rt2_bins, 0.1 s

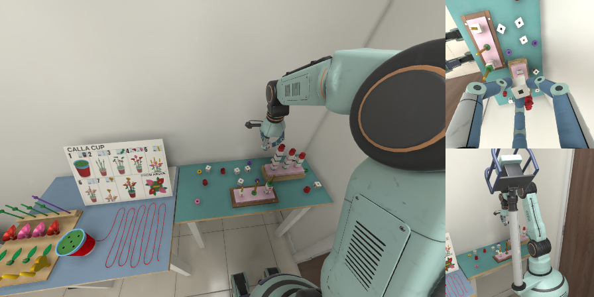R 485 -58 1071, 11 -10 -99, 73 -66 15, 27, tips 0 -23 146, 18 10 146, -18 11 146. Base. Camera 52 199 1523, 69 -9 -72, -13 -99 0

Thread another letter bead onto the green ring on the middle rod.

0 111 137 122 128 128 123 233 128 128 128 128 128 128 128 128 128 128 128 128
